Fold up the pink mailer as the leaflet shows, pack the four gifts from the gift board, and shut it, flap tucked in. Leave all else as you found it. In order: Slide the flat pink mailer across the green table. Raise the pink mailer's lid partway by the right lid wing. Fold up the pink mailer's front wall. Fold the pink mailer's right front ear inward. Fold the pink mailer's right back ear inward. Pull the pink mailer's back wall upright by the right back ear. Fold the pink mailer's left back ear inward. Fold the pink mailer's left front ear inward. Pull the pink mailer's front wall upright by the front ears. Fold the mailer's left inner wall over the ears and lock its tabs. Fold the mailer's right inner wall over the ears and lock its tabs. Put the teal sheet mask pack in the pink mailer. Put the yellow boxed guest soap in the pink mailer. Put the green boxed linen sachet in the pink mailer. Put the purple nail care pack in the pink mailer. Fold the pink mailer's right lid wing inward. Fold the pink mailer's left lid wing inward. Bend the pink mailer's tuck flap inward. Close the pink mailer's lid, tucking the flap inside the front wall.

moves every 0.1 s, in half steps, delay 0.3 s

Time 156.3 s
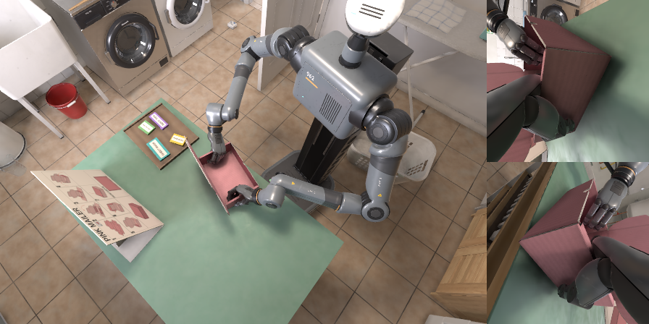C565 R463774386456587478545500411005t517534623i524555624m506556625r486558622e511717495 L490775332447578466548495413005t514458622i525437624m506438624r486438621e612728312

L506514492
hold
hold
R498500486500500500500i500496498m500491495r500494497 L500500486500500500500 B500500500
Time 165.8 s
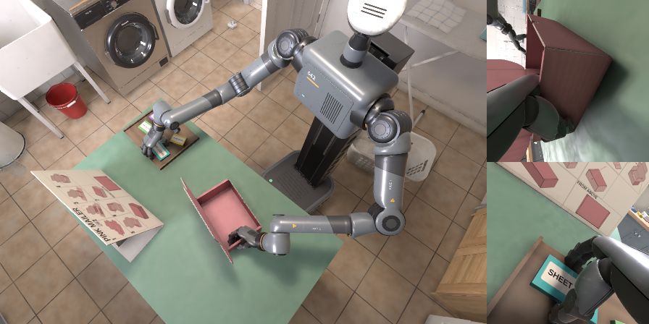C565 R397774398499600499424498435078t517499623i528594625m506593623r483594621e496726450 L492776288450578462555494417004t513459622i525438624m506439624r486438621e611712298

R500510500
R500504500t500501501m500503502
R500504500
Rm500503501
hold
Rm500503500
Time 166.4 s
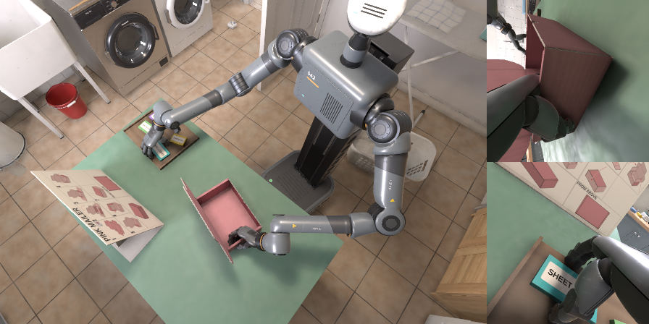C565 R397774398499600499424499435078t517499624i528594625m506593625r483594621e496726451 L492776288450578462555494417004t513459622i525439624m506439624r486439621e611712298

Ri500498500m500499500r500498500
Rt500502499i500496500m500496499r500496500
Ri500496500
Rt500502500i500496500m500495500r500496500
Rt500505500i500496500m500495500r500496500
Rt500505500i500496500m500495500r500496500
Ri500495500m500495500r500496500
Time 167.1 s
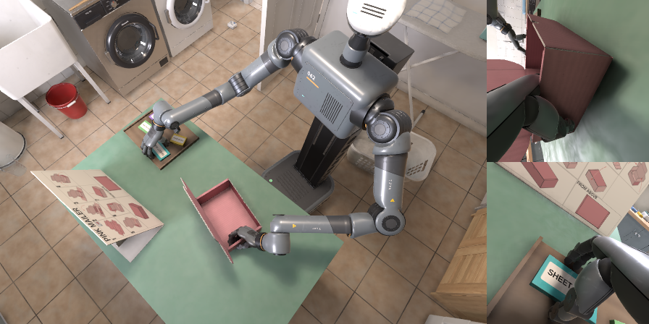C565 R397774398499600499424499435073t517502623i528590625m506592624r484590621e496726450 L492776288450578462555494417004t513459622i525439624m506439624r486439621e611712298

Rt500504500i500495500m500495500r500496500
Rt500504500i500495500m500495500r500495500
Rt500505500i500495500m500495500r500495500
Rt500504500i500495500m500495500r500495500
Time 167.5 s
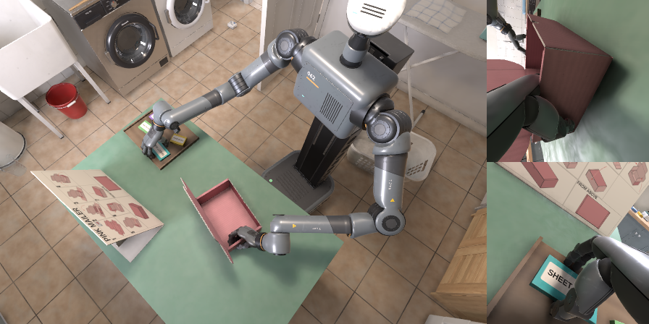C565 R397774398499600499424499435063t517507624i527584625m506590624r484585621e496726450 L492776288450578462555494417004t513459622i525439624m506439624r486439621e611712298

Rt500499500i500501500m500495500r500495500
Ri500501500r500500499
Rm500495500
Rm500495500
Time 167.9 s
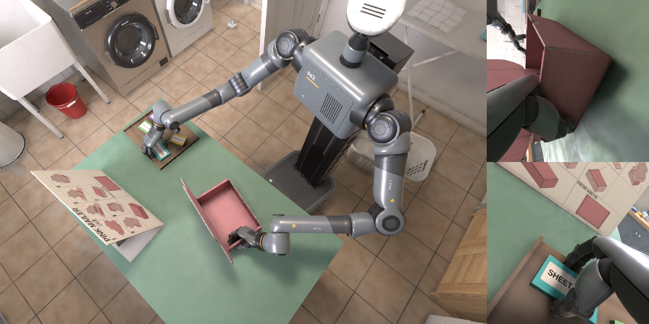C565 R397774398499600499424499435059t517509624i527581625m506588624r484581622e496726450 L492776288450578462555494417004t513459622i525439624m506439624r486439621e611712298

Rr500501500
Rm500495500
Rm500495500
hold
Rm500495500
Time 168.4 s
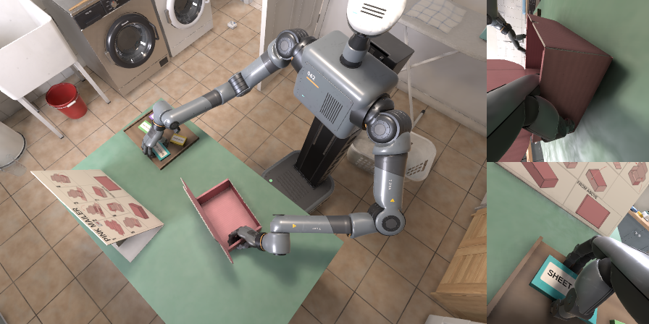C565 R397774398499600499424499435058t517508624i527582625m506583624r484582621e496726450 L492776288450578462555494417004t513459622i525439624m506439624r486439621e611712298

Rm500495500
hold
Rm500495500
Rm500495500
hold
Rt500504500i500498500m500499500
Rt500512499i500494499m500497499r500499500
Rt501519499i499490499m500495499r500498500
R500500498t501519498i499490499m500494499r500497500
R498476498t501519498i499489499m500491499
R500446496i499488499
R516428485
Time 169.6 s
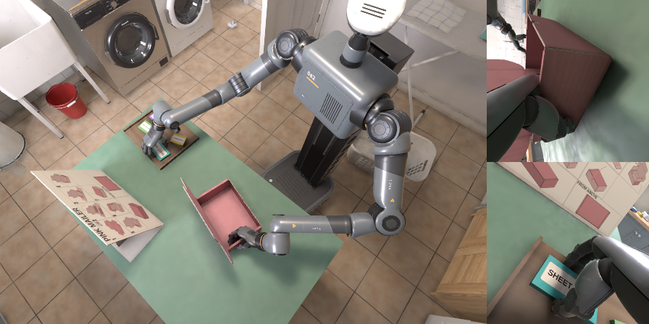C565 R397774398499600500424499435053t517511624i527581625m506581624r484581621e496726450 L492776288450578462555494417004t513459622i525439624m506439624r486439621e611712298

R535432471
R559452454500502498500
R576474441
R584486437502504500500
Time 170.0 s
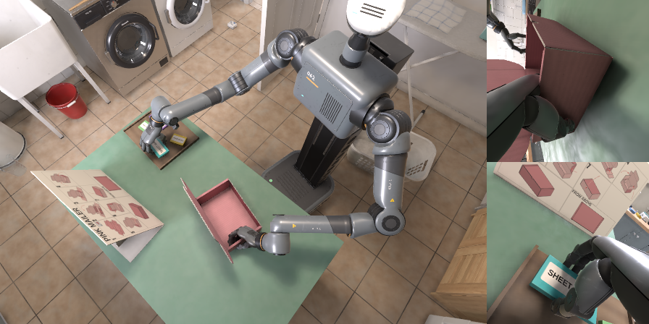C565 R400763397499600500424499435053t517511624i527580625m506580625r484580621e497726453 L492776288450578462555494417004t513459622i525439624m506439624r486439621e611712298

R586488437
R586488437500502498500
R584488437500502498500
R584488435500504500500
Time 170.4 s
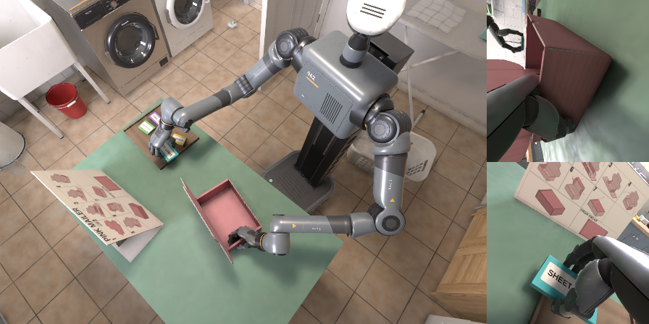C565 R419756383499600500422499437053t517511624i527580625m506580625r484580621e505733451 L492776288450578462555494417004t513459622i525439624m506439624r486439621e611712297

R586488435
R586490437502502498500
R584488437502502498500e521508477
R584488435500504500500e511502484
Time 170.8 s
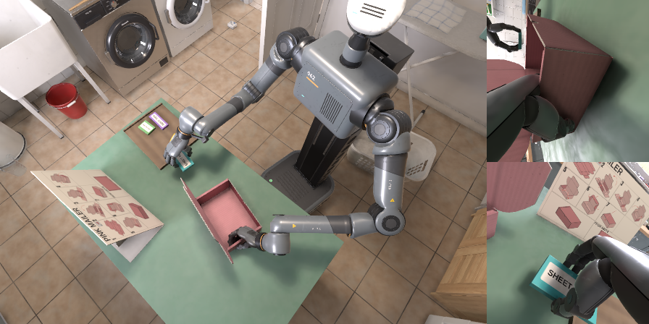C565 R436754372499600499421499439053t517511624i527580625m506580625r484580621e513737447 L492776288450578462555494417004t513459622i525439624m506439624r486439621e611712297

R582488433e507500480
R576490427500502498500e491494474
R569492420502504498500e473486469
R561494412502504500500e467480459
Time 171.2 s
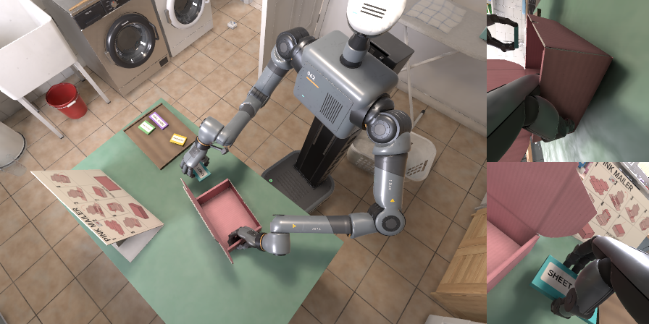C565 R457751357499600499419499441053t517511624i527580625m506580625r484580621e517738443 L492776288450578461555494417004t513459622i525439624m506439624r486439621e611712298

R555496408500504500500e460472451
R553498406e454462447
R551504408500504500500e456458443 Lt506474488i499516493
R541526421e468464451
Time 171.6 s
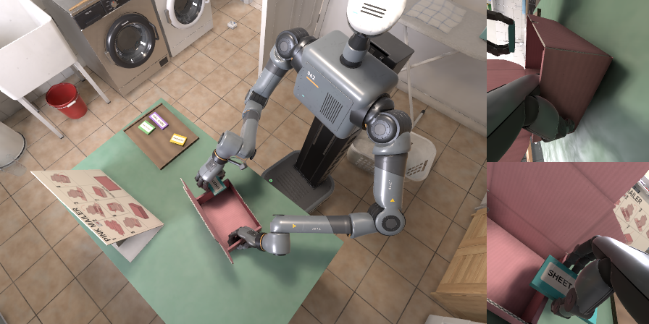C565 R471749339500600500418500443053t517511624i527580625m506580625r484580621e510734434 L492776288450578462555494417004t513459622i525439624m506439624r486439621e611712298

R530552437t502520498e471468467
R515574459498500498500e480478487
R501584480e496496498
R496578492
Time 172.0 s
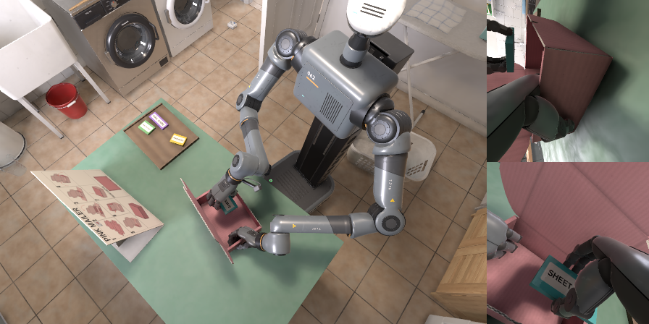C565 R480753324499600501416500445053t517511624i527580625m506580625r484580621e502726424 L492776288450578462555494417004t513459622i525439623m506439624r486439621e611712298

R498566494
R498550496
R498540498500500500500
R498524498
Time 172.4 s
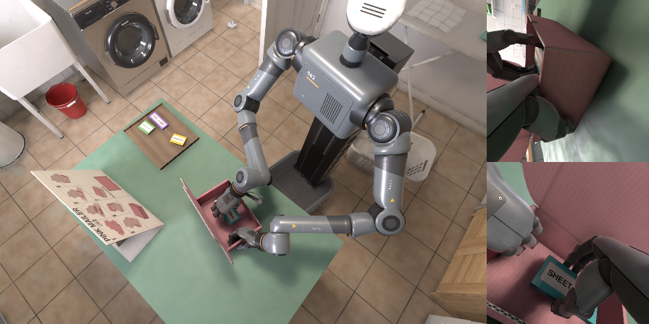C565 R481769320500600500416500445053t517510624i527580625m506580625r484580621e503726423 L492776288450578461555494417004t513459622i525439623m506439624r486439621e611712298

hold
hold
hold
hold
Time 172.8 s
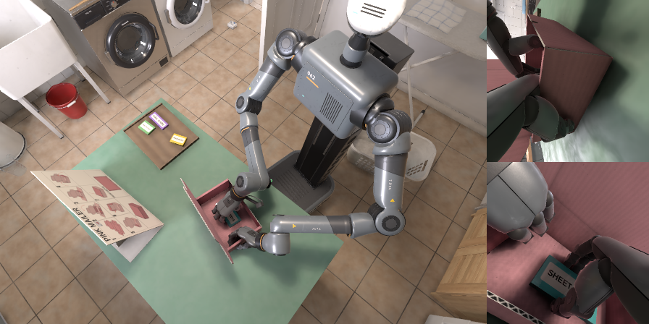C565 R481776319500600500416500446053t517510624i527580625m506580625r484580621e504727423 L492776288450578462555494417004t513459622i525439623m506439624r486439621e611712298

R496502496
hold
R498502496
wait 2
Rt501515499i500492499m500495499
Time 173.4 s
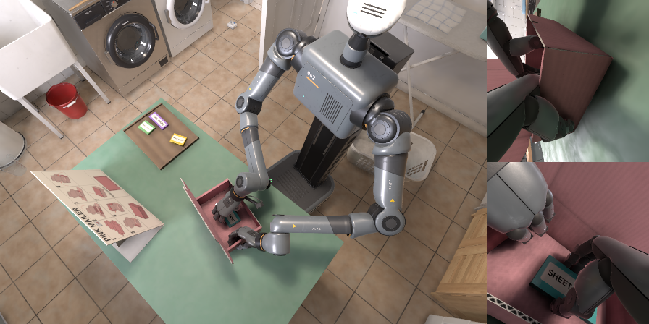C565 R481776319500600500416500445053t517510624i527580625m506580625r484580621e504727423 L492776288450578462555494417004t513459622i525439623m506439624r486439621e611712298

Rt500505500i500497500m500498500r500499500
Rt500499500i500501500m500501500r500501500
Rt500499500r500502500
Rt500499500i500502500m500502500r500503500
Rt500498500i500503500m500503500r500503500
Rt500495500i501507500m500507500r499506500
Rt500493500i501508500m500509500r499508500
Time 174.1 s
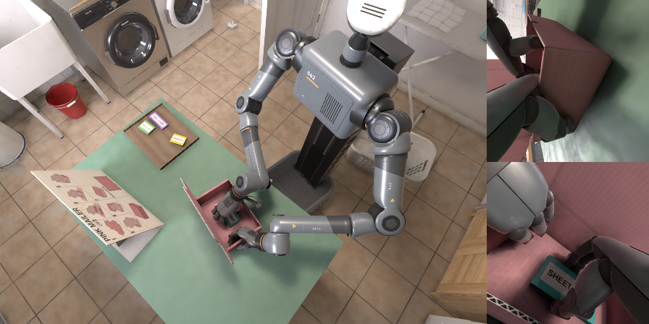C565 R481776319500600500416500445057t517508624i527581625m506581625r484582621e504727423 L492776288450578462555494417004t513459622i525439623m506439624r486439621e611712298

Rt500496500
hold
Rm500501500
Lt508474488
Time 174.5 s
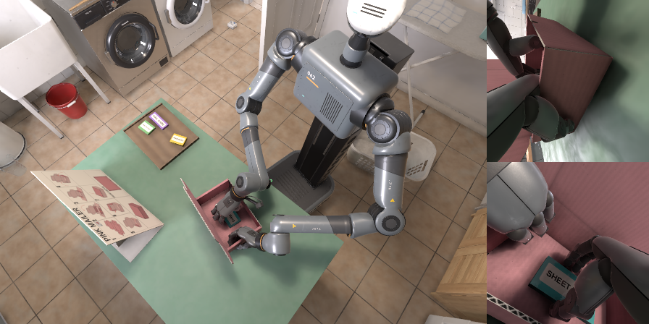C565 R481776319500600500416500445071t517502624i527589625m506590625r484590621e504727423 L492776288450578462555494417004t513459622i525439623m506439624r486439621e611712298

hold
R498500496
R498496496
R500472498t500501500
R502442500
R500416504e480486501
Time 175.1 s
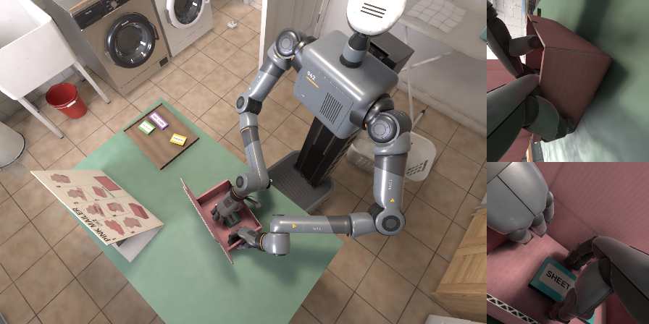C565 R481775319500600500416500445072t517502624i527590625m506591625r483591621e504727423 L492776287450578461555494417004t513459622i525439623m506439624r486439621e611712298

R496406510e474482503
R483420533502492500500
R466442559502484498500
R453472580500480498500
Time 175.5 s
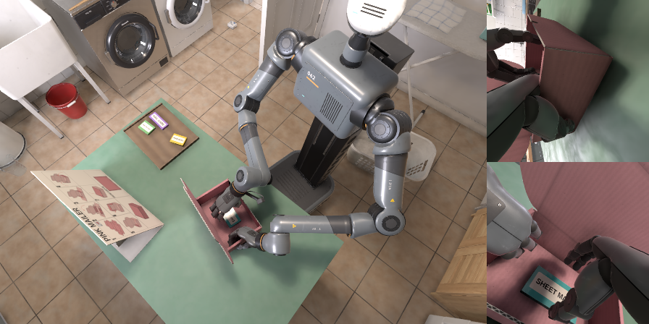C565 R481758321500600499416499445071t517503624i528590625m506591625r483591621e500724423 L492776287450578461555494417004t513459622i525439623m506439624r486439621e611712298

R447492590500478498500
R445502592502478500500
R443504592502478500500e481484605
R441506590500478498500e485476603
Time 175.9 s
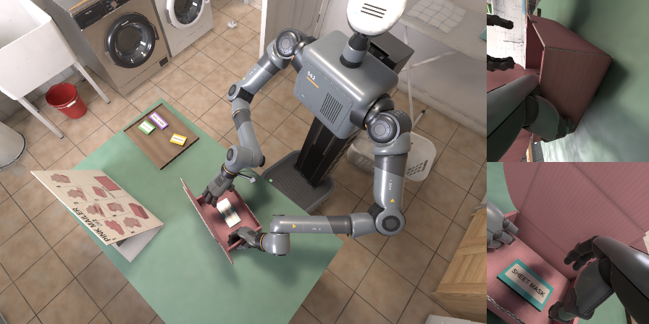C565 R473750337500600499425499434071t517503624i528590625m506591625r483591621e495724440 L492776287450578461555494417004t513459622i525439623m506439624r486439621e611712298

R437506588500480498500e493472596
R435508586500484500500e497468588
R435510584502486500500
R435512584502486500500
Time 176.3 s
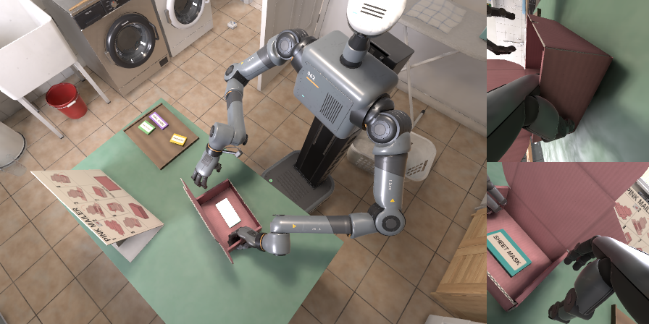C565 R461751357500600499437499423071t517503624i528590625m506591625r483591621e492720463 L492776287450578461555494417004t513459622i525439623m506439624r486439621e611712298

R433512584500484500500
R433512584500484498500
R433510584500486498500
R433510582500486500500
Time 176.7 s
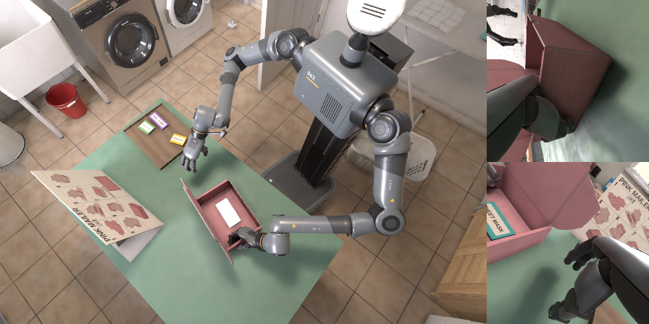C565 R447752376499600500446499416071t517503624i528590625m506591625r483591621e492712479 L492776287450578461555494417004t513459622i525439623m506439624r486439621e611712298

R433510582502486500500
R435510582502486500500
R437510580500486500500
R446510570500488500500
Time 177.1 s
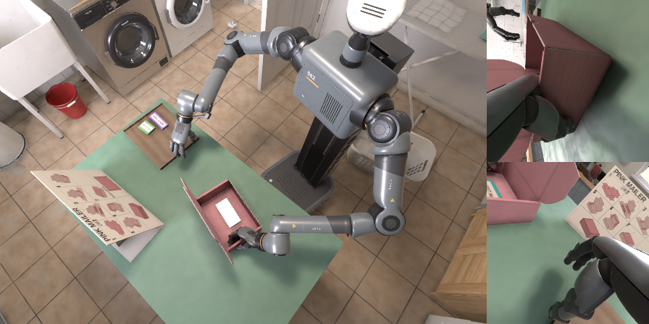C565 R431754397500600500457500410071t517503624i528590625m506591625r483591621e493702489 L492776287450578461555494417004t513459622i525439623m506439624r486439621e611712298

R458506553500490500500
R475504527
hold
R498502496502500500500
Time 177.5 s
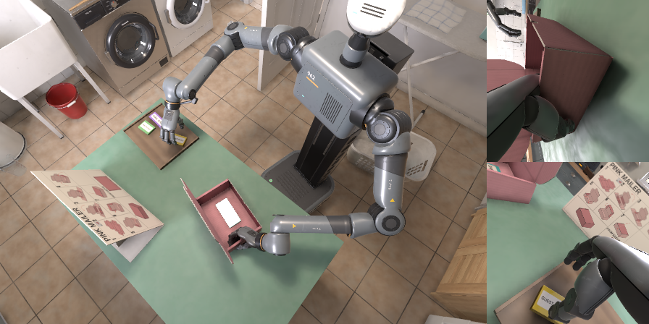C565 R422756410500600499465499406071t517503624i528590625m506591625r483591621e493697493 L492776287450578461555494417004t513459622i525439623m506439624r486439621e611712298

hold
R500506498r500499500
R500526498t500504500i500498500m500499500
R502550496500502498500t500501500i500499500
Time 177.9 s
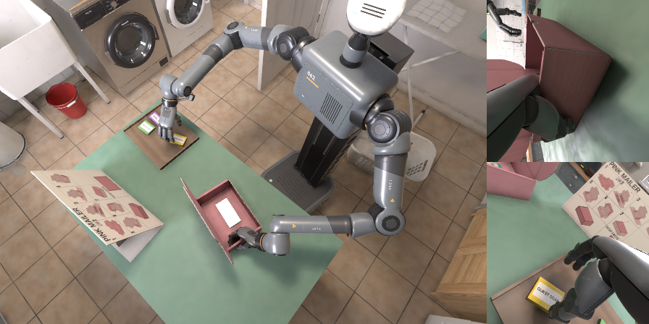C565 R420756411500600500465499406071t517503624i528590625m506591625r483591621e493697492 L492776287450578461555494417004t513459622i525439623m506439624r486439621e611712298

R504562496t500504500i500498500
R504564498502502500500t500499500i500501500
R506560496
R504552496500502502500i500501500
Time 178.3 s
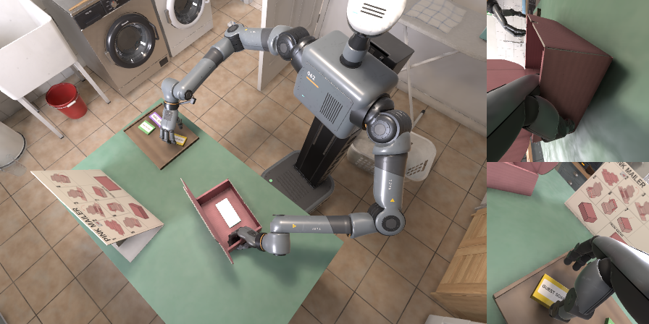C565 R421764411501600499464500407068t517505624i527589625m506590625r484590621e493701491 L492776287450578461555494417004t513459622i525439623m506439624r486439621e611712298

R502532496
R500512498500502500500
hold
hold
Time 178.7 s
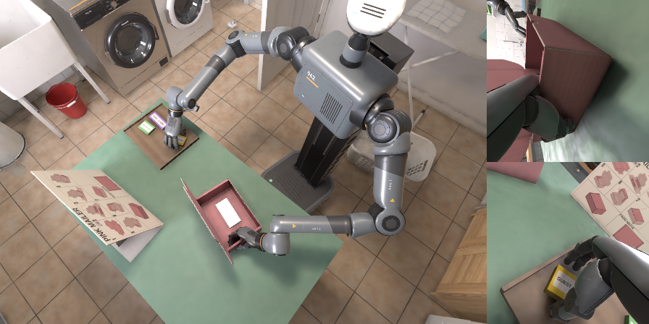C565 R422775411500600499463499407069t517504624i527590625m506590625r484590621e495706489 L492776287450578461555494417004t513459622i525439623m506439624r486439621e611712298

Rt500502500i500498500m500497500r500497500
Rt500504500i500496500m500495500r500495500 Lt507473487i499515494r500502500
Ri500496500r500495500
Rt500504500i500496500m500495500r500495500
Rt500504500i500495500m500495500r500495500
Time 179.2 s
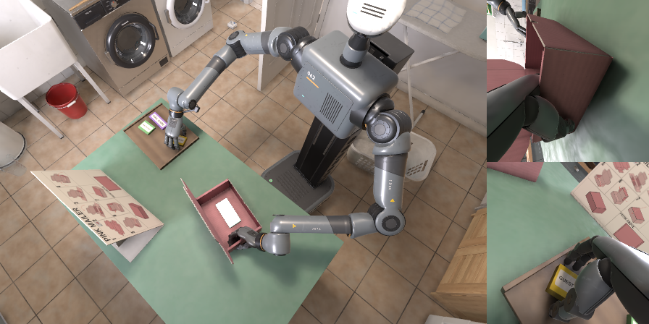C565 R422775411500600499463499407066t517506624i527588625m506588625r484587621e495706489 L492776287450578461555494417004t513459622i525439623m506439624r486439621e611712298

Rt500504500m500495500r500495500
Rt500504500i500495500m500495500r500495500 Lr500503499
Rt500504500i500495500m500495500r500495500
Rt500504500i500495500m500495500r500495500
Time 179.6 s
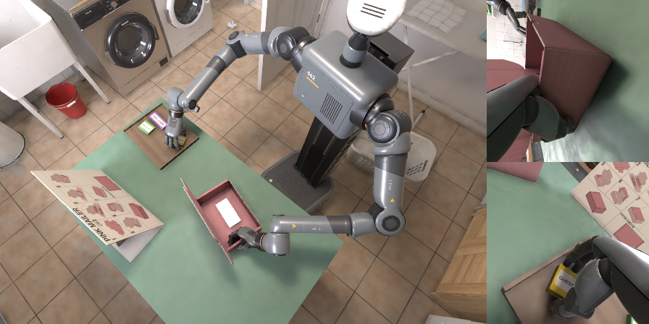C565 R422775411500600499463499407056t517511624i527582625m506583625r484581621e495706489 L492776287450578461555494417004t513459622i525439623m506439624r486439622e611712298

Rt500504500i500495500m500494500r500495500
Rt500504500i500495500m500494500r500499500
Rt500499500i500498500m500494500r500501500
Ri500500499m500494500
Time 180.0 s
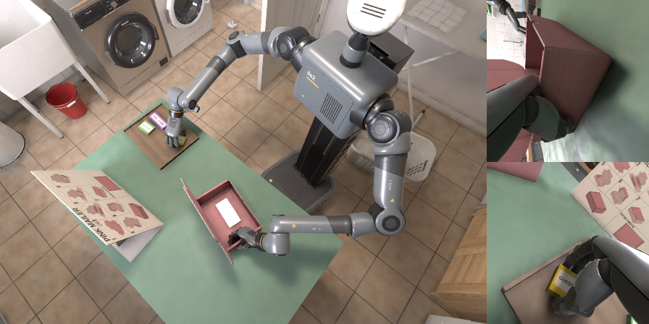C565 R422775411500600499463499407046t517514624i526576625m506577625r485576621e495706489 L492776287450578461555494417004t513459622i525439623m506439624r486439621e611712298

Rt500507499i500496499m500498499r500499500
Rt501516498i499492499m500497499
Rt501522496i499490498m500496498r500497500
R498496498t501520497
R498472498t502520497i499488498m500493498r500497499
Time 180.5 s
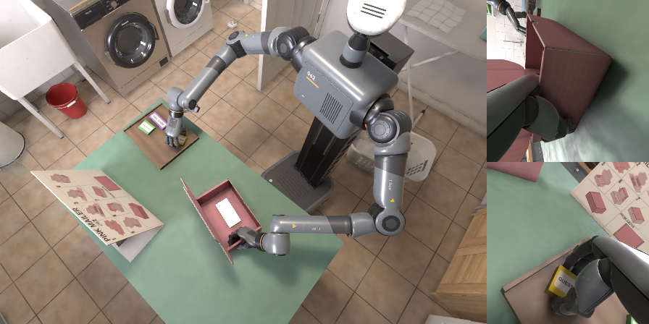C565 R422775411500600499463499407045t517514624i526575624m506575625r485576621e495706489 L492776287450578461555494417004t513459622i525439623m506439624r486439621e611712298

R498444494
R509430478500504500500
R525432459502508500500
R540452437502510500500
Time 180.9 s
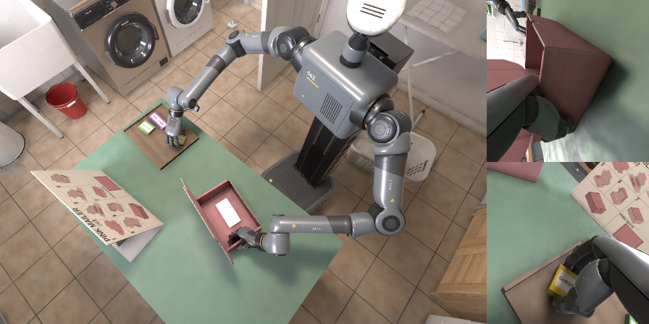C565 R422770411500600499463499407043t517515624i526574624m506575625r485575621e495703491 L492776287450578461555494417004t513459622i525439623m506439624r486439621e611712298

R551474418500514500500
R559484410500516500500
R559486408500516500500
R559486408500516500500
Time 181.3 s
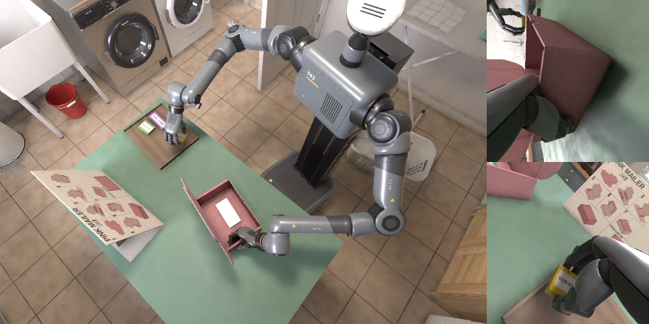C565 R429758401500600500457500410043t517515624i526574625m506575625r485575621e494702491 L492776287450578461555494417004t513459622i525439623m506439624r486439621e611712298

R559486410500516498500
R559486410500514500500
R561488408500514500500
R561488408500516500500
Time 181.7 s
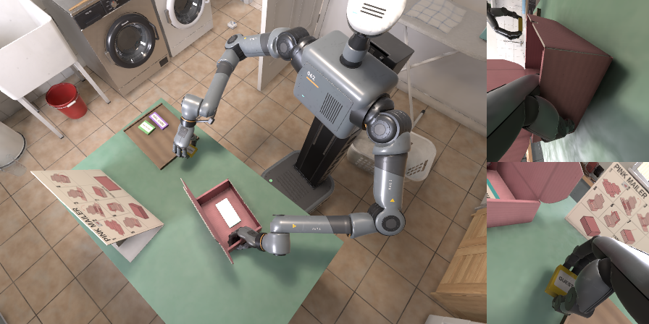C565 R442755382500600500446500416043t517515624i526574625m506575625r485575621e493711481 L492776287450578461555494417004t513459622i525439623m506439624r486439621e611712298

R561486410500516500500
R559488408500516500500
R557490408500516500500
R555494406500518500500
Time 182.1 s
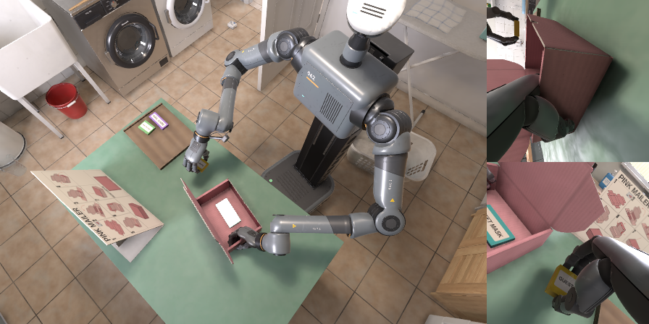C565 R456752363500600500436500423043t517515624i526574625m506575625r485575621e492719466 L492776287450578461555494417004t513459622i525439623m506439624r486439621e611712298

R555496406500520500500e507510400
R555496404500520500500e511502398
R553500406500518500500
R547518414500516500500
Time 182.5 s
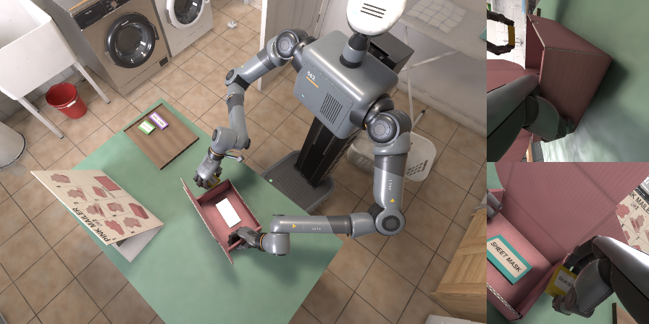C565 R470750341500600500425500434043t517515624i526574625m506575625r485575621e493724445 L492776287450578461555494417004t513459622i525439623m506439624r486439621e611712298

R540540427500514500500
R522564451500508500500
R507580474
R498578488
